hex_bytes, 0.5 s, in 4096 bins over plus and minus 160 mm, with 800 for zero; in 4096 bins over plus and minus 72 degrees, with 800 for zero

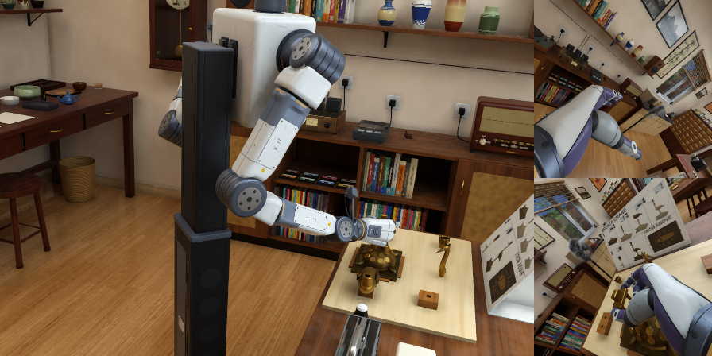R 381 631 1441, 31 24 92, 94 2 -33, 24, tips 15 19 124, 15 71 125, 6 45 63, -10 43 56, -22 42 51. L -9 249 1954, 97 14 -19, -20 4 -98, 96, tips 15 12 123, 21 -106 124, 4 -106 125, -13 -107 122, -28 -104 102. Base. Camera 782, 2 34 94, 100 -6 0

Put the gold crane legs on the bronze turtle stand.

80080080080080080085E80A7538028008CE8018007E986C8057F783A7FA7E4836800800800800800800000800800800800800800800800800800800800800800800800800800
